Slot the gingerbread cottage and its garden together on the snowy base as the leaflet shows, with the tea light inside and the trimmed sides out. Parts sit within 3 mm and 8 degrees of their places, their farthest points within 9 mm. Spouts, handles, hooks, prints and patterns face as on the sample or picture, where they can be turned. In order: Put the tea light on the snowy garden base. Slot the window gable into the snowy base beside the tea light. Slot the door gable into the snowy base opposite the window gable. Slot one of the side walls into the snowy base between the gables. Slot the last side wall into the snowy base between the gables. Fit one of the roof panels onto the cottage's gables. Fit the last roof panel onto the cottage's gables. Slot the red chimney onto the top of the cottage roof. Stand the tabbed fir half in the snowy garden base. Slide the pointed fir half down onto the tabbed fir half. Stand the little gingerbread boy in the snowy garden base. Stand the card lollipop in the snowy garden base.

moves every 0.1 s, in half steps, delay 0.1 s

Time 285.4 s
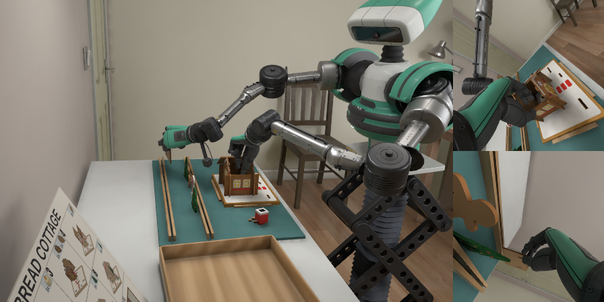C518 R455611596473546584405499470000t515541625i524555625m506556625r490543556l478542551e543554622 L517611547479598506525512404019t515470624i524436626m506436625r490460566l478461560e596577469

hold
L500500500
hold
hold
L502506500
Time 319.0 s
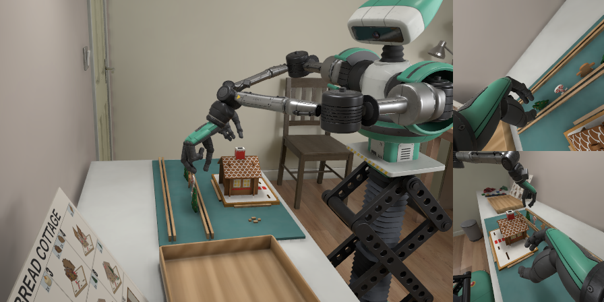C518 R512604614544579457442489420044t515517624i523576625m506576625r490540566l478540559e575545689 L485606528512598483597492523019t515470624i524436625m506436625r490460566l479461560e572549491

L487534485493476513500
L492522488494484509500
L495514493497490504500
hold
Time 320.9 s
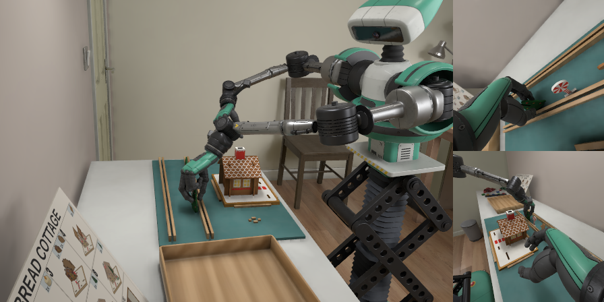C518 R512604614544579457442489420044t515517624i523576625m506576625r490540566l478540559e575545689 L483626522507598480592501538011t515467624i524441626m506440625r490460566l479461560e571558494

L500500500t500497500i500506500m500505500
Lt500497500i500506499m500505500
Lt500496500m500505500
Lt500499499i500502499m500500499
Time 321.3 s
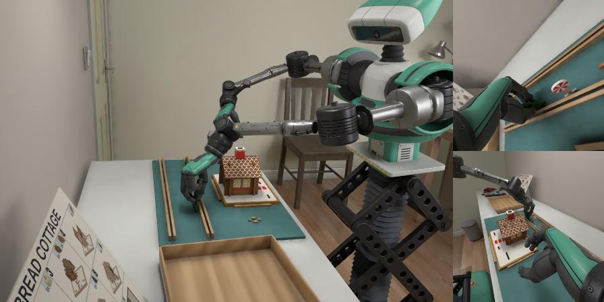C518 R512604614544579457442489420044t515517624i523576625m506576625r490540566l478540559e575545689 L483626522507598480592501538002t515464624i524448626m506446625r490460566l479461560e571559495

Lt500494498i499503499m500501499r500500498l500500499
Lt501490496i498505498m499503497r500500497l501500497
Lt501489497m499505498r500500497
L500494500r500500497l501499497
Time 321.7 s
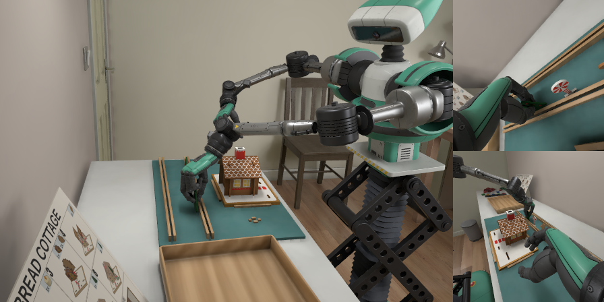C518 R512604614544579457442489420044t515517624i523576625m506576625r490540566l478540559e575545689 L483626522507598480592501538000t515462624i524448625m506446625r490460564l479461558e571559495

L500486500t501491497i499505498r500500497l501500497
L500474500r500500497l500500498
L500464500t501492497r500500497l500500498
L500460500m500504498r500500497l500500498
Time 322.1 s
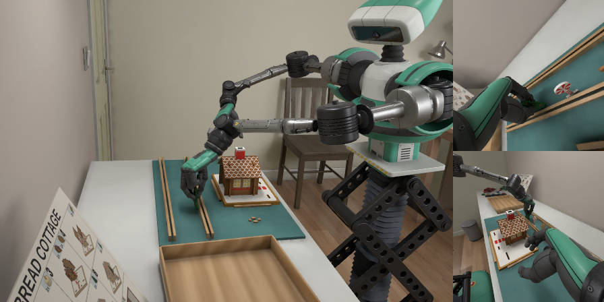C518 R512604614544579457442489420044t515517624i523576625m506576625r490540566l478540559e575545689 L483624522507598480592501538000t515462624i524448625m506446625r490460561l479461555e571558494

L500468498l500499498
L500480500r500499498l500499498
hold
hold
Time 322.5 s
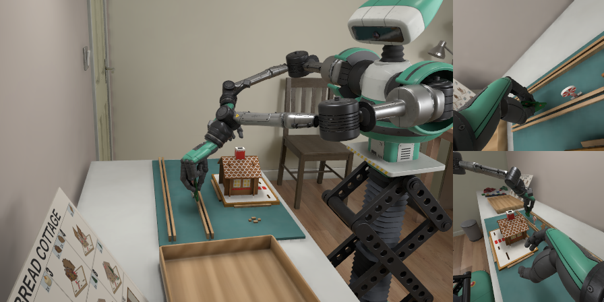C518 R512604614544579457442489420044t515517624i523576625m506576625r490540566l478540559e575545689 L483617522507598480592501538000t515462624i524448625m506447625r490460558l479460552e572555493

Lr499499499l500499499
hold
L502498500
L505490505r500498499
L510480512
L516462523e499476496
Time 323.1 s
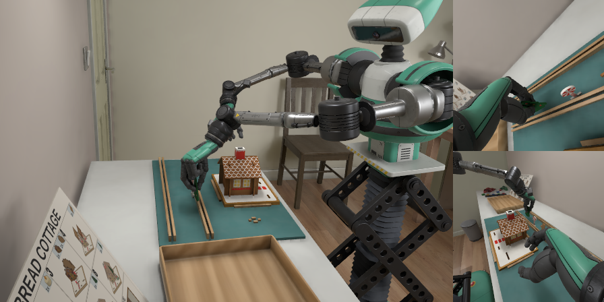C518 R512604614544579457442489420044t515517624i523576625m506576625r490540566l478540559e575545689 L483617522507598480592501538000t515462624i524448625m506447625r490458556l478458551e572555493

L522446535500502502500
L530428547
L536420554500502502500
L543420561
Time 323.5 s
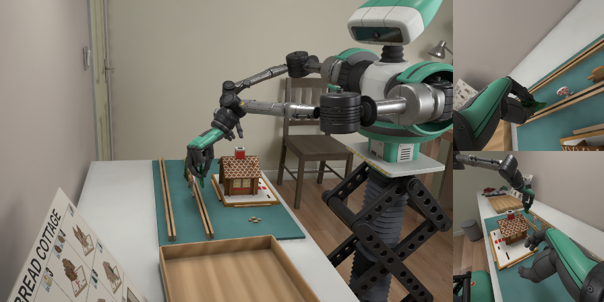C518 R512604614544579457442489420044t515517624i523576625m506576625r490540566l478540559e576545689 L487607529506598480593502538000t515462624i524448625m506447625r490457556l478458551e571550492

L544424566500502502500
L547430570500504502500e492466521
L549438575e493462525
L554448580498504502500e489472537
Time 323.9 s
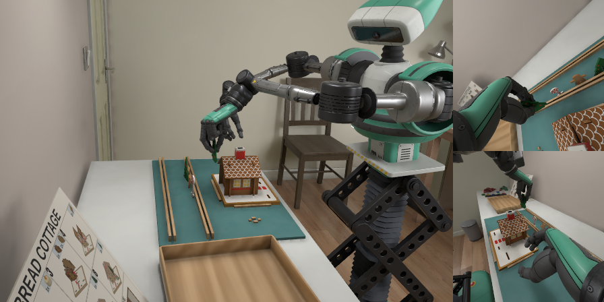C518 R512604614544579457442489420044t515517624i523576625m506576625r490540566l478540559e576545689 L496592542504598480593504536000t515462624i524448625m506447625r490457556l478458551e570543494

L557460585e490480539
L558478587500504502500e490488543
L556492588500504502500
L558512587500504502500
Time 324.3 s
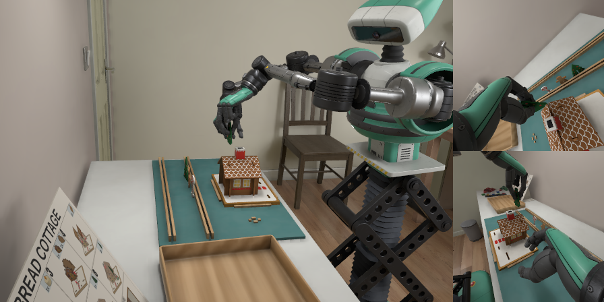C518 R512604614544579457442489420044t515517624i523576625m506576625r490540566l478540559e575545689 L506583559501598479594506534000t515462624i524448625m506447625r490457556l478458551e568538501

L558526587500502502500
L555542582500502502500
L550554575500504502500
L541570561
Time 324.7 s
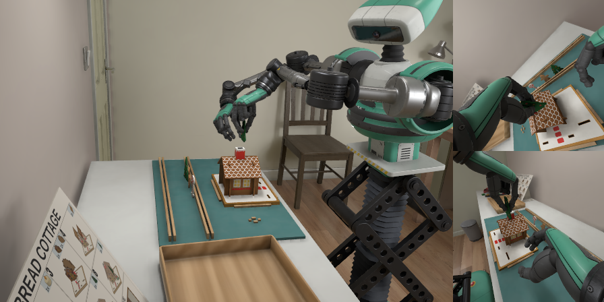C518 R512604614544579457442489420044t515517624i523576625m506576625r490540566l478540559e575545689 L518588576499598478594508532000t515462624i524448625m506447625r490457556l478458551e566541513

L532580547500502502500
L521592531e502564529
L513594517e507588516
L505590505e513596505
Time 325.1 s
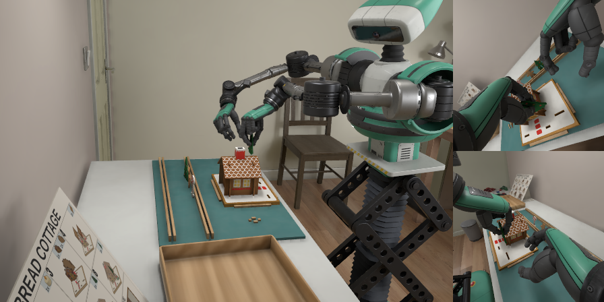C518 R512604614544579457442489420044t515517624i523576625m506576625r490540566l478540559e575545689 L524604586497597478595510530000t515462624i524448625m506447625r490457556l478458551e566550522

L502576500t502492497e518584502
L500552500e516558501
L502532500e512536500
L500514500e506520499
